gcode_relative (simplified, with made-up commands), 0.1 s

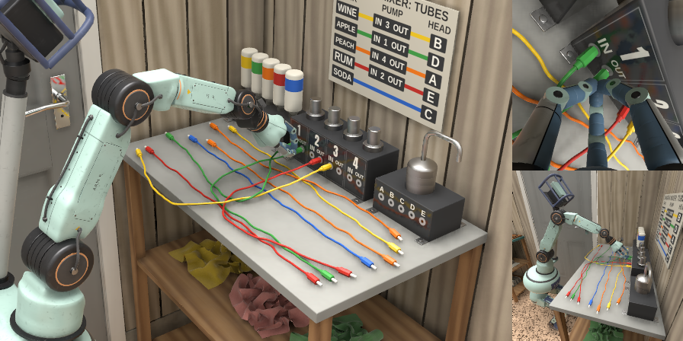R 681 74 60, 72 2 -69, 34 -88 32, 0, tips 0 -8 148, 5 3 147, -8 3 149. Base. Camera -453 -1343 975, 51 71 -48, 82 -58 1

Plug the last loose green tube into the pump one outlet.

G91 G1 X1.7 Y0.3 Z0.5 A-3.1 B-0.3 C0.0 S0.0
